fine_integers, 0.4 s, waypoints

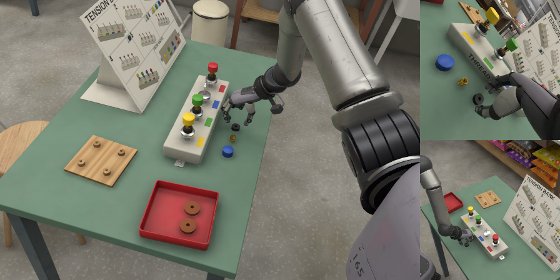R 183 -569 33, 0 0 -100, 94 -34 0, 37, tips 13 15 104, 20 64 106, 6 64 105, -8 34 55. Base. Camera 399 200 724, -13 -70 -70, -99 9 10
18330,-56888,3286,-25724,-17961,6,3686,1309,1461,10434,1980,6419,10558,555,6395,10537,-834,3390,5511,0,0,0

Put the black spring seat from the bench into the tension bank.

18395,-56859,1155,-25798,-17917,6,2485,1317,1934,10419,1978,6103,10538,554,6086,10519,-833,3390,5521,3,-20,3
